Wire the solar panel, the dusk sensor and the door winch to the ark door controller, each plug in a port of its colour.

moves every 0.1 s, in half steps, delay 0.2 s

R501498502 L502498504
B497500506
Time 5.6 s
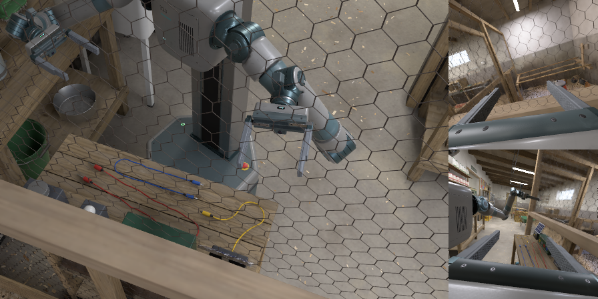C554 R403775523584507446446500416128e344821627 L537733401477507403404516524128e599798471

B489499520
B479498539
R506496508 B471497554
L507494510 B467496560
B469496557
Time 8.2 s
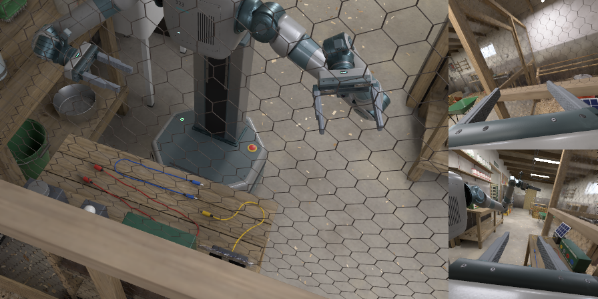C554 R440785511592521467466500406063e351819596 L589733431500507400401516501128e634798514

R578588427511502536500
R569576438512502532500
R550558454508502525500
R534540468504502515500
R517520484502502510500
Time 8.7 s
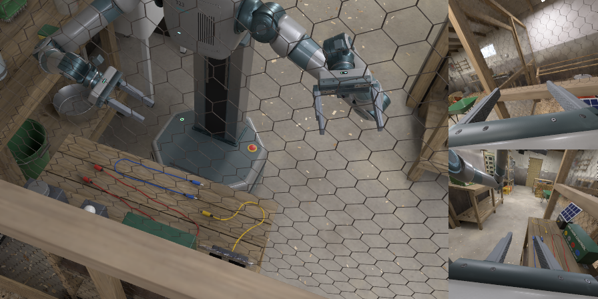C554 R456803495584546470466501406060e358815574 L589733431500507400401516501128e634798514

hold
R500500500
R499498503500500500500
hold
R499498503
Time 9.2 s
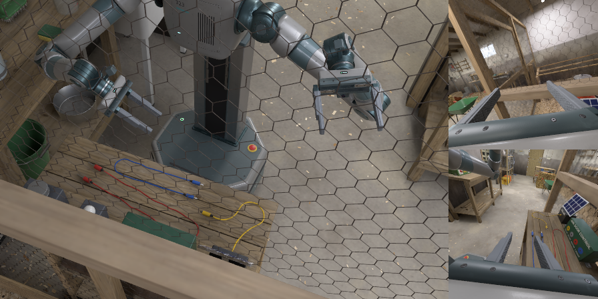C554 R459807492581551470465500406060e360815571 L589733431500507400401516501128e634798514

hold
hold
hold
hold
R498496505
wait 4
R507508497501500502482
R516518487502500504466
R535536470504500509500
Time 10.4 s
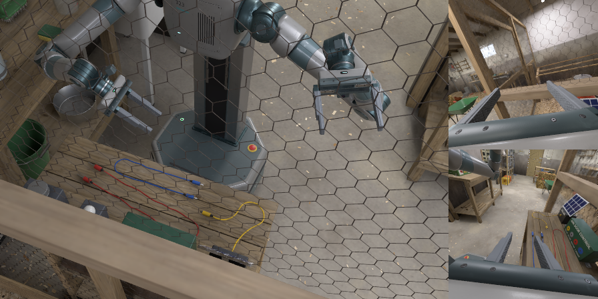C554 R459807492581551470465500406058e360815571 L589733431500507400401516501128e634798514

R551552452504500514500
R569570438506500519500
R578584427507500521500
R580588424508502523500
R579588425507502521500
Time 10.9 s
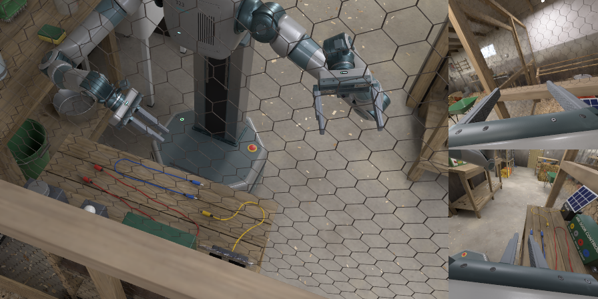C554 R470819482576560473466501406026e369815558 L589733431500507400401516501128e634798514

R573578432504502520500
R564566442503502518500
R546550456502502514500
R531534471
R515518485500502504500
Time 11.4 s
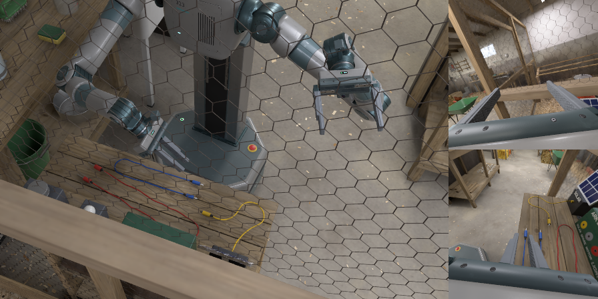C554 R485835467567570476465500406026e386815544 L589733431500507400401516501128e634798514

hold
hold
R501496502500500500500
hold
hold
hold
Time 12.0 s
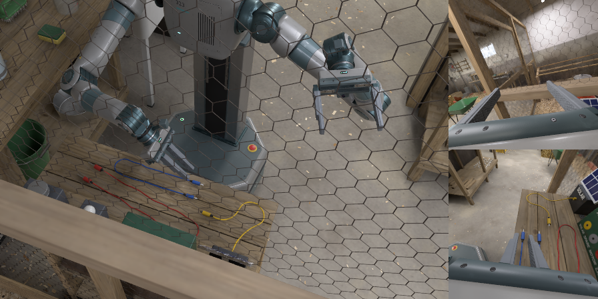C554 R487838465565572475465500406026e388815542 L589733431500507400401516501128e634798514

hold
R503506501500500500497
R508514499
R517528495500498500497
R523536492
R523538492
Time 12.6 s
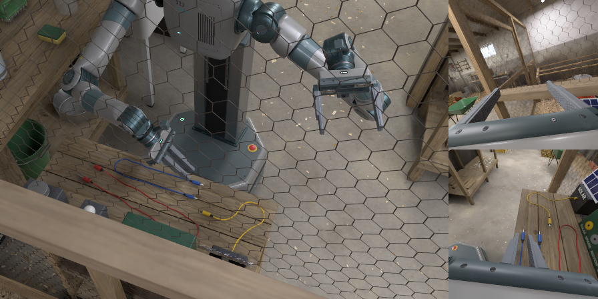C554 R488839465565572476465500406022e389815542 L589733431500507400401516501128e634798514

R517534495
R512524497
R508516499
R504508500
hold
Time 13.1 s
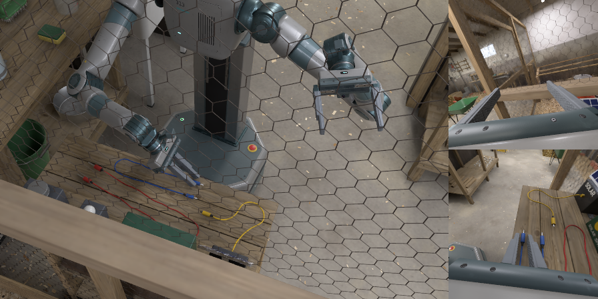C554 R492846463565572476466500406022e393818541 L589733431500507400401516501128e634798514

hold
R499498503500500500478
hold
hold
hold
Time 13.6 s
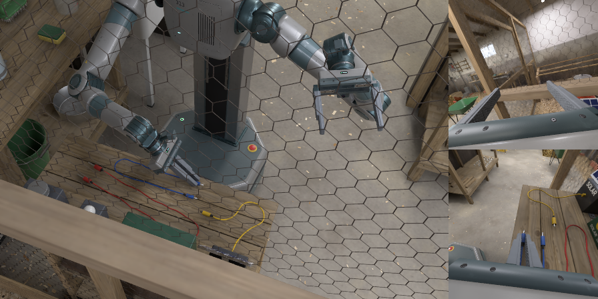C554 R492847463565572476466500406010e394819541 L589733431500507400401516501128e634798514

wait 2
R499490503
R496482502499504498500
R486470497500512496500
R471464493503522492500
R446462486507536486500
R427464482509548481500
R408468474510558478500
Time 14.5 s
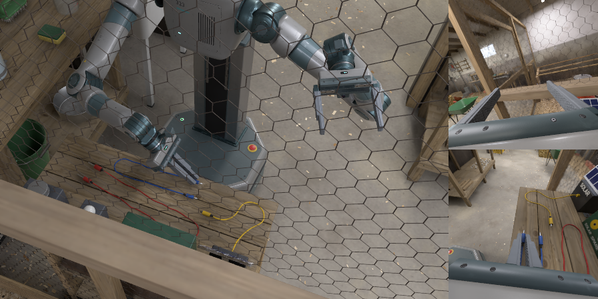C554 R490843462565571472458502409010e390818543 L589733431500507400401516501128e634798514

R399474474509562476500
R391476471509564476500e462534558
R390478471511566476500
R387482470511566476500
R385488471511566476500
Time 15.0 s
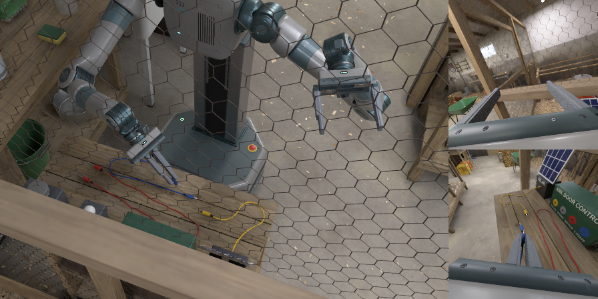C554 R470837456559563450427517434010e381824554 L589733431500507400401516502128e634798514

R383496472509566476500
R382500473509566476500
R382504475511566476500
R382506475512566477500
R385508476512566477500
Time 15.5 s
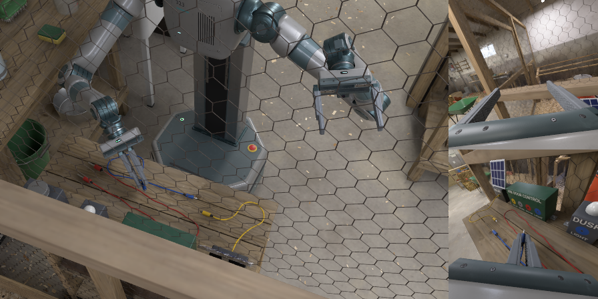C554 R446836450542559431410536476010e378831564 L589733431500507400401516501128e634798514

R391508475510562478500
R409510476509554481500
R431508475507544486500
R456506480505530491500
R477504486502518495500
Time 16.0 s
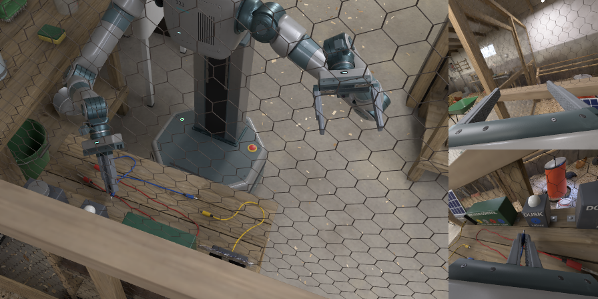C554 R424838445519560422416551519010e381836566 L589733431500507400401516501128e634798514

R491502493
R497500499500504500500
hold
R499498503
hold
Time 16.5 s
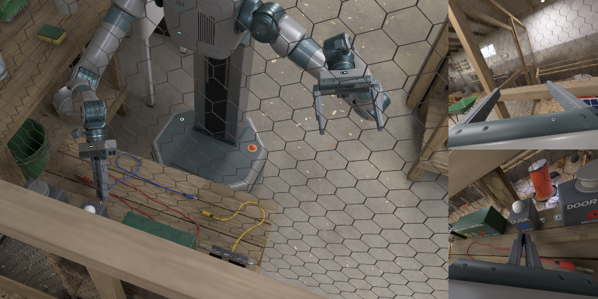C554 R420839442512561422420553529010e384836565 L589733431500507400401516501128e634798514

hold
hold
hold
R498498496499500498500
R498496490
R497496482
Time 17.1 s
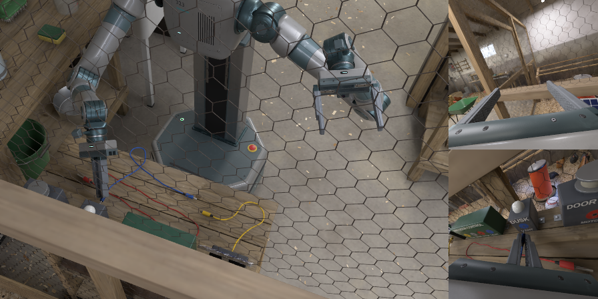C554 R420839442512561422420553529010e384836565 L589733431500507400401516501128e634798514

R493496479
R492498475
R489498474
R487498475498502501500
R484498474496502502500
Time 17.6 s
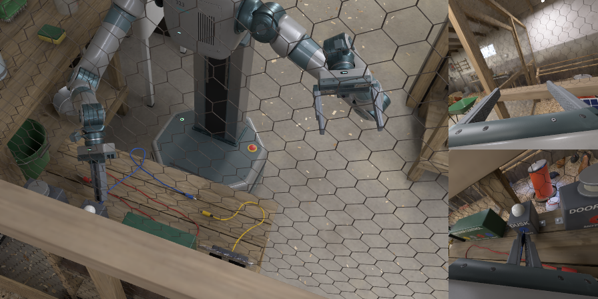C554 R419839438512561422421553529010e384835562 L589733431500507400401516501128e634798514

R484498474494504502500
R484498474
R485498476
hold
hold
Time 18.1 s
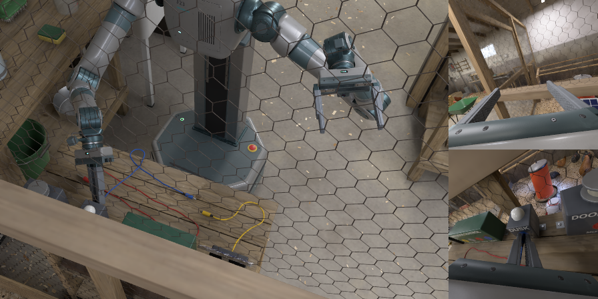C554 R418839435513561422421553529011e385833560 L589733432500507400401516501128e634798514

R484498478
hold
hold
hold
R491498489
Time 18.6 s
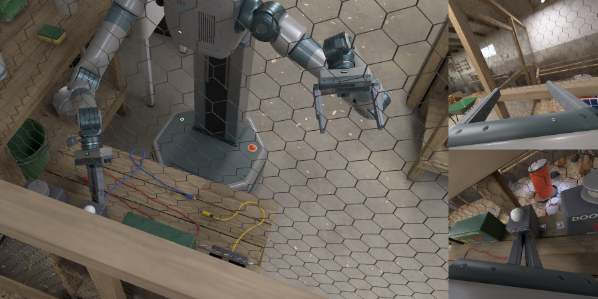C554 R418839434513561422421553529011e385833560 L589733432500507400401516501128e634798514

R494498496496502502500
R497498503
R501498508500500500500
hold
R501498508
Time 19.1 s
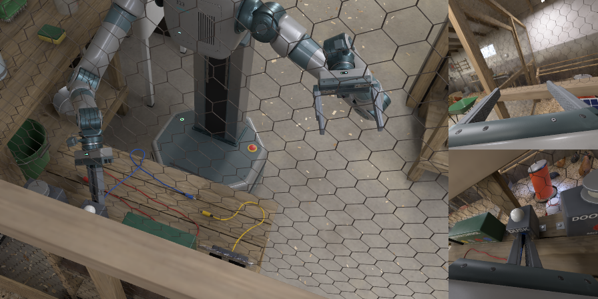C554 R418839434512561422421553529010e385834560 L589733431500507400401516501128e634798514

hold
hold
hold
R501498506
R500498504500500500513
hold
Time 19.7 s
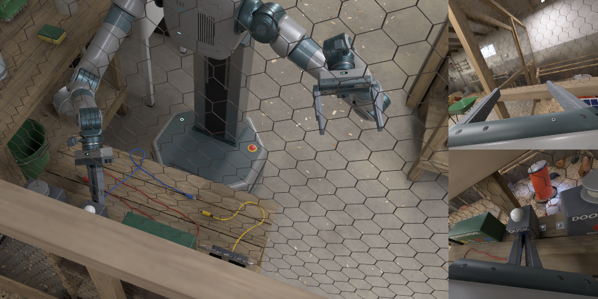C554 R418839434512561421420553529010e385834561 L589733431500507400401516501128e634798514

hold
hold
R498498501
hold
hold
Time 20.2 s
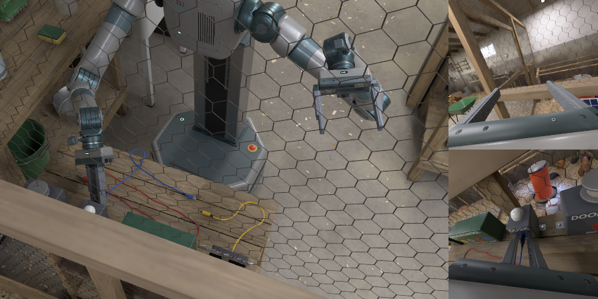C554 R418839435512561422420553529023e385834561 L589733431500507400401516501128e634798514

hold
R499492507500498500500
R499486513500496500500
R508474525500490504500
R521468534499482507500
R545462544497468514500
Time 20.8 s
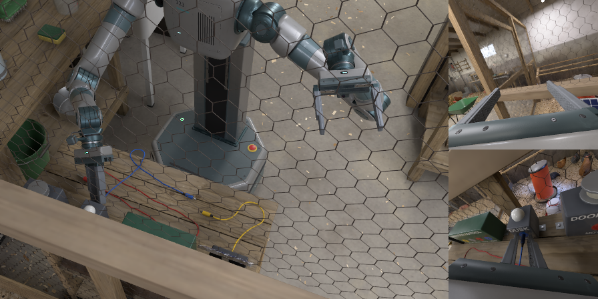C554 R418837436513561422420553528023e384833561 L589733431500507400401516501128e634798514

R567464549497456519503
R593468554498446525500
R613474554498438527500
R621478554497434529500
R622482552497430529500
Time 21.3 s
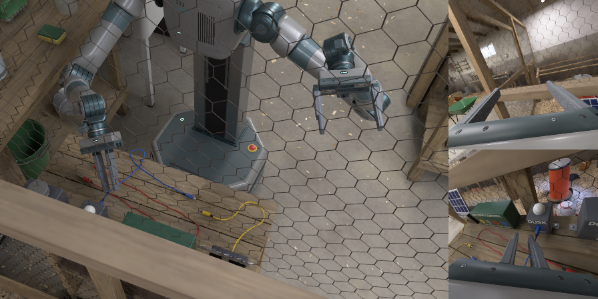C554 R433830446528563427409541500026e379828561 L589733431500507400401516501128e634798514

R620490546497430529500
R615498535497430529500
R612510522497430529500
R607518511497430529500
R603526501497432529500
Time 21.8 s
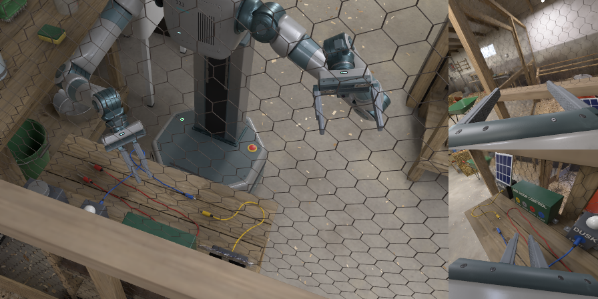C554 R458829453545570444413520454026e380819551 L589733431500507400401516501128e634798514

R598528499497432529500
R588528497497438528500
R575524498497446523500
R556518500497458519500
R539512500498472512500
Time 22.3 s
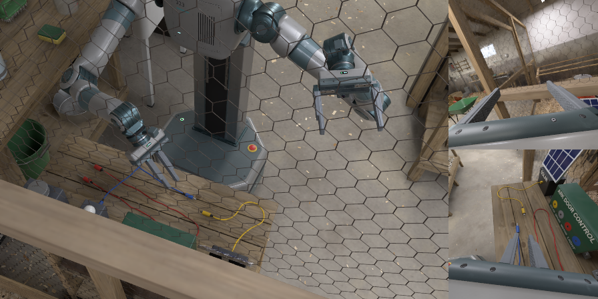C554 R478835453551579466441503419026e392810537 L589733431500507400401516501128e634798514

R520504502499484507500
hold
hold
R499498503
hold
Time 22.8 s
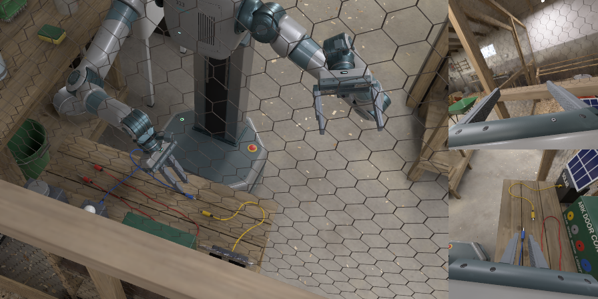C554 R483837452550582473452500412026e396807533 L589733431500507400401516501128e634798514

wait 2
R503506501500500500497
R507516497500500500496
R513530494500498500500
R517540493
R517540493
R515536494
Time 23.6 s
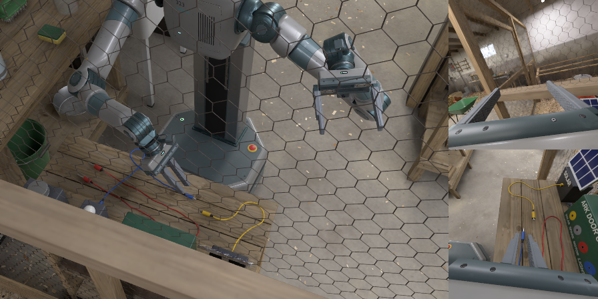C554 R485841451550582473453500412022e398809533 L589733431500507400401516501128e634798514

R511526495
R506518499
R503508501
hold
hold
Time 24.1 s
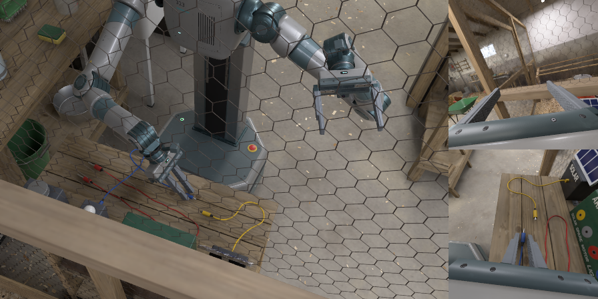C554 R487847450551582473453500412022e401811533 L589733431500507400401516501128e634798514

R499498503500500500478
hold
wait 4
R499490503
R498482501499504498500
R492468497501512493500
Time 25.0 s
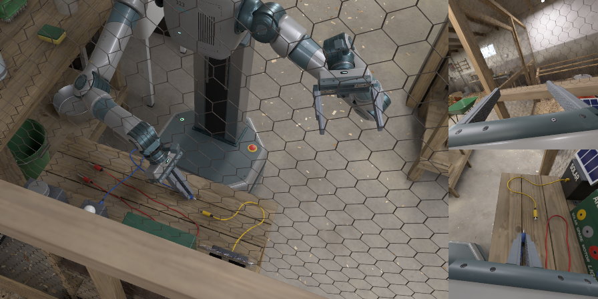C554 R487847450550582473453500412011e401811533 L589733431500507400401516501128e634798514

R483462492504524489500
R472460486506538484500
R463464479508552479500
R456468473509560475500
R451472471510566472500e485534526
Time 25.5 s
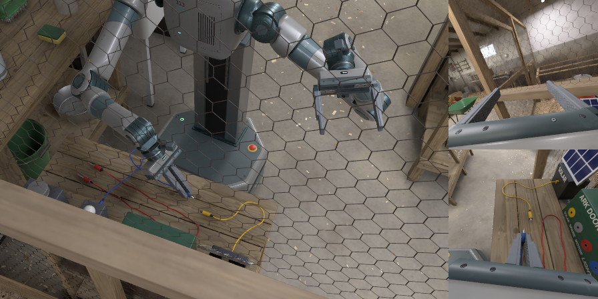C554 R485842448551580469444504418012e399811534 L589733431500507400401516501128e634798514

R448474470510568472500
R446480471510568472500
R445486469510568474500
R443494470510568474500
R441500469510568474500
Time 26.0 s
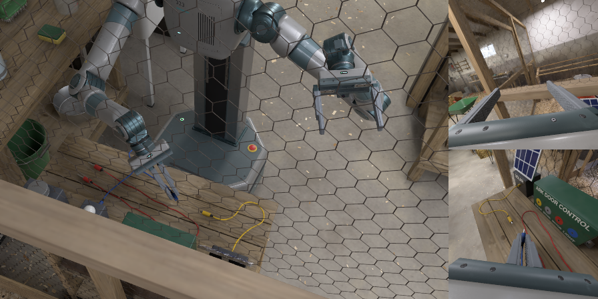C554 R474836442546573450414525456011e395818540 L589733431500507400401516501128e634798514

R442506471510568472500
R442506471510568474500
R444508472510564474500
R451508471508556479500
R460508474505546482500
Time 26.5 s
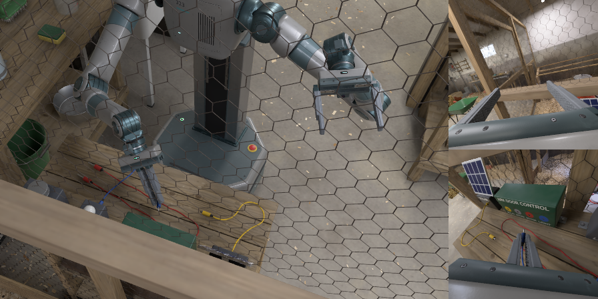C554 R462837435532570436410544503011e398825543 L589733431500507400401516501128e634798514

R475506478503532488500
R485504485501520493500
hold
hold
hold
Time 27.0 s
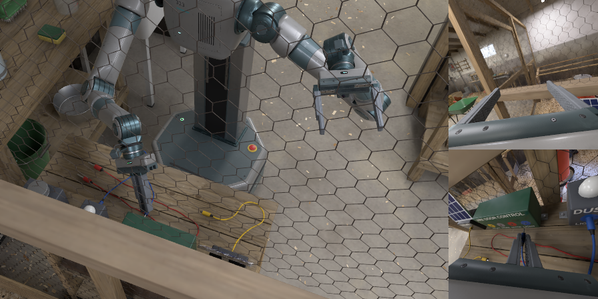C554 R455839430522569431420553528011e402828543 L589733431500507400401516501128e634798514

R499498503500500500500
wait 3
R498496496
R496496491
R493496483
R490496478
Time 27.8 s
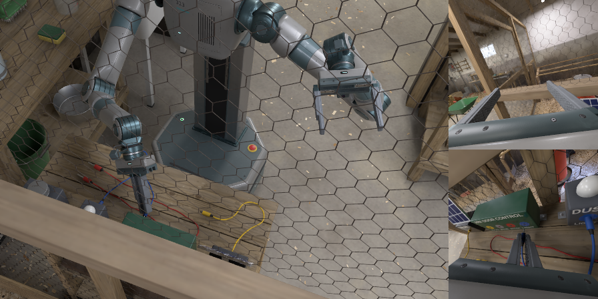C554 R455839429521569431420553529011e403827543 L589733431500507400401516501128e634798514

R490498476
R489498474
R487498475498502501500
R484496472
R484496472494504502500
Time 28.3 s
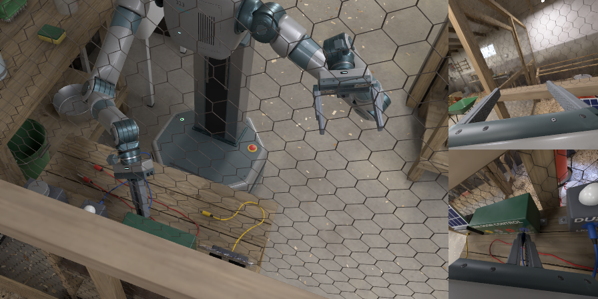C554 R453839425521570432420553529011e403825540 L589733431500507400401516501128e634798514

R483498470
R484498474
hold
hold
hold
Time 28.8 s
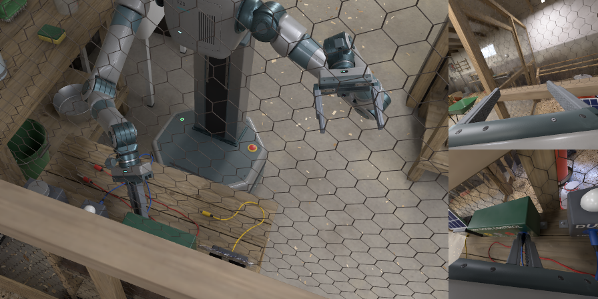C554 R453839423522570432420553529011e404823539 L589733432500507400401516501128e634798514

hold
hold
R490498487494504501500
R493498494496504500500
R497498499498502501500
R500496504498502501500
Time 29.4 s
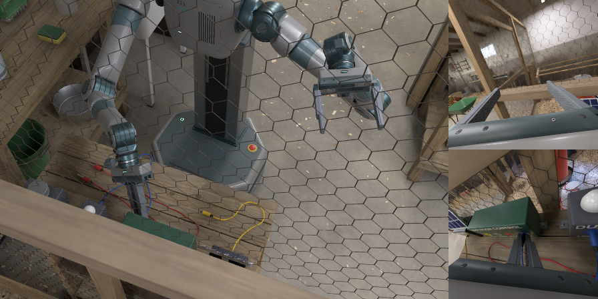C554 R453839422522570432420553529011e404823539 L589733432500507400401516501128e634798514

R501496506
hold
hold
hold
hold
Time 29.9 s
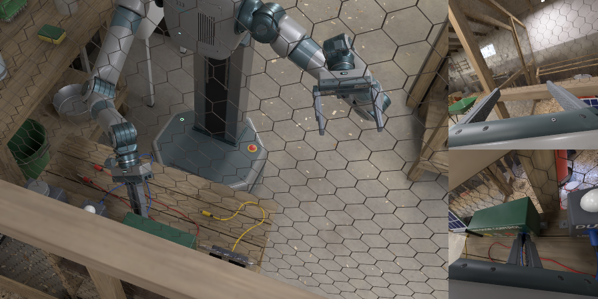C554 R453839422521570432420553529011e404824540 L589733431500507400401516501128e634798514

R499496503
R500496500500500500512
hold
hold
hold
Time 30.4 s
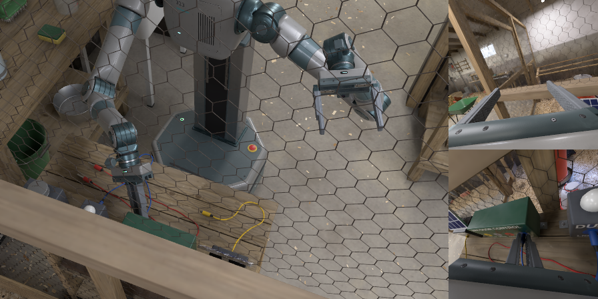C554 R453839422521570432420553529023e404824539 L589733431500507400401516501128e634798514

hold
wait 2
R497492508 L488508503501506497479
R496484515500500500508 L477524501505514496460
R487472532 L454550498509526492475
R480462550501498497509 L433572496514538487476
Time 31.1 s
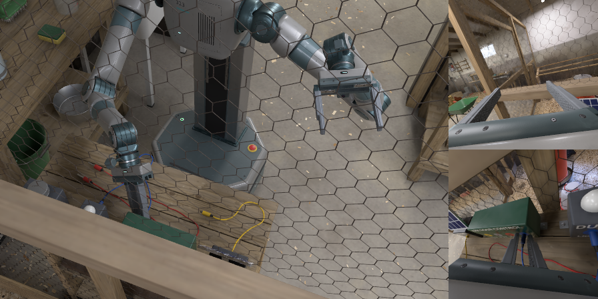C554 R453838422521570432420553529023e403824540 L588734431498507400401516503095e633799514

R469458579502494495500 L411598495516552482500
R459456603506492493507 L396616497519562479478
R447460625507490491500 L388626498521566478500
R443464640509488490504 L389630500523568477485
R438470649509486490500 L390632502524568479500
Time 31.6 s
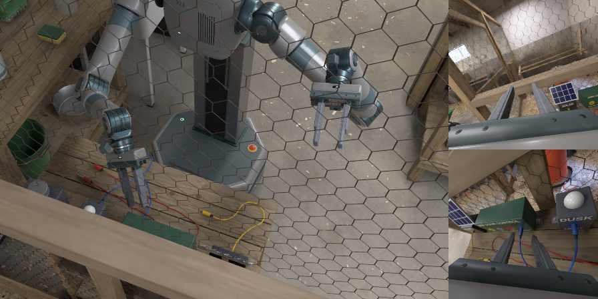C554 R447831436525570433421554528046e392826547 L572752430469520407410525536042e630812517

R439470651509486490500 L390630504524568479500
R439474651510486489500e420514591 L393630505524566479500
R440476648510486489500 L398626505523564477500
R440482648510486489500 L402624505521562478500
R439484646509486490500 L407620505521560478500
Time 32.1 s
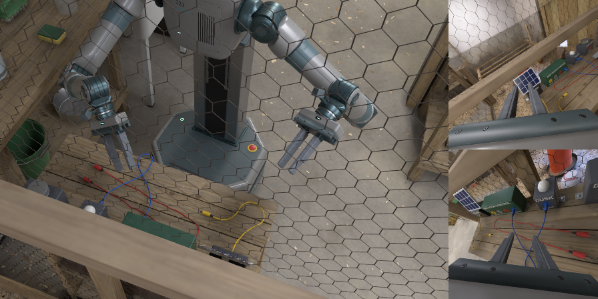C554 R435825466536571440423559524050e375829566 L549780429435541436442527577027e629813518

R441488645509486490500 L409618506520558481500e468478435
R441488645509486490500 L414616507520558481500e445494423
R441488645510486489500 L414616507520556481500
R441488641510486489500 L415614506518556481500
R446490632509486490500 L415614506518556481500
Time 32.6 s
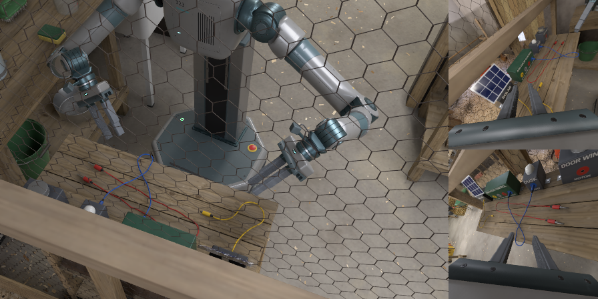C554 R424822493545572447425563521050e363830585 L532803430423557471480521596027e625809509

R452490616507488491500 L418612507518556481500
R464492589505490491500 L424602506516552482500
R475492563 L435588506514544483500
R487496536503496497500 L451566504510534487500
L468546503507522491500
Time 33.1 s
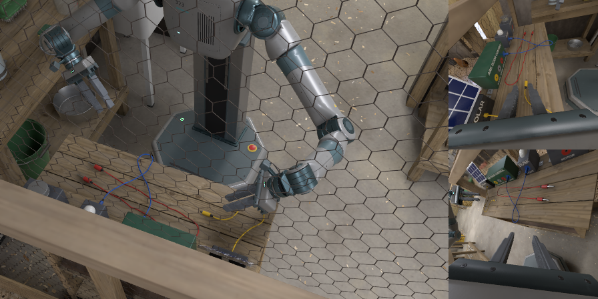C554 R413820520554571455428567518050e352825613 L513829431429569515526506596027e599814488

R499498507 L484524503504512494500
hold
hold
hold
hold
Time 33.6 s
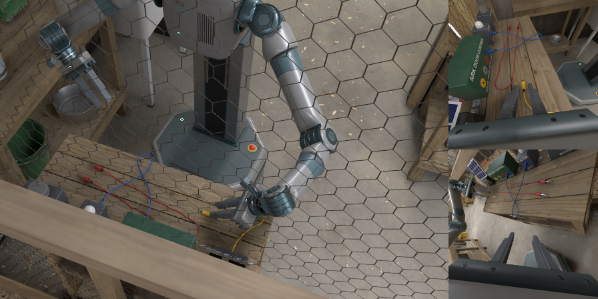C554 R412820523556571456428567518050e351824615 L507838431436572527539500592027e591814484

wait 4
R503500501 L502496504
hold
hold
R501498502
hold
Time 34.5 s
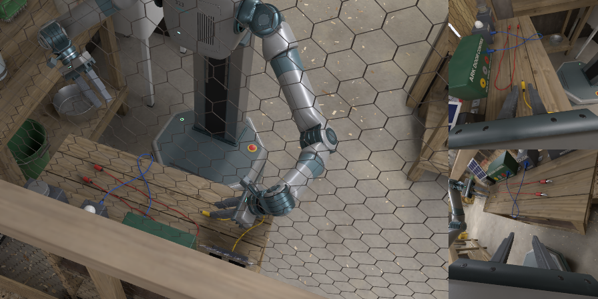C554 R412820523556571456428567518050e351825615 L508837431436572527538500592027e591814484

hold
L495506504500500500497
L489514505500498500500
L480526509
L474534511498496501500
L473538514
L479534511e487526510
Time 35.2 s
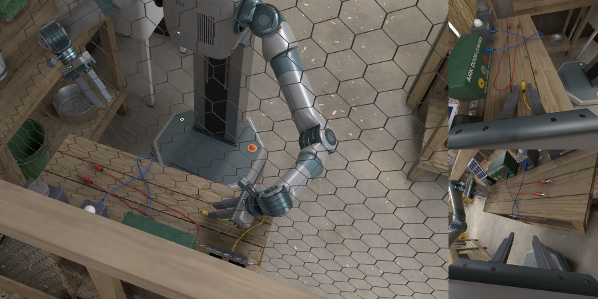C554 R412820523556571456428567518050e351824615 L505841432436572526537500593024e590816485

L484524509500498500500
L490518507
hold
hold
hold
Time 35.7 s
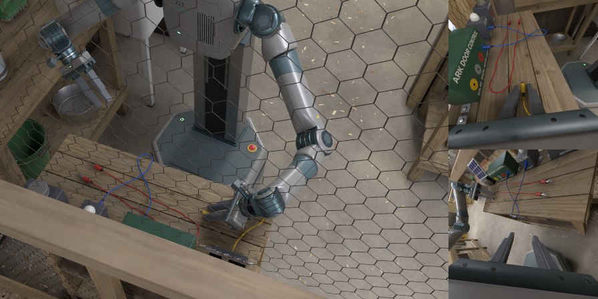C554 R412820523556571456428567518050e351824615 L501847434435572525536500593024e589820487

L501498502500500500476
hold
hold
hold
hold
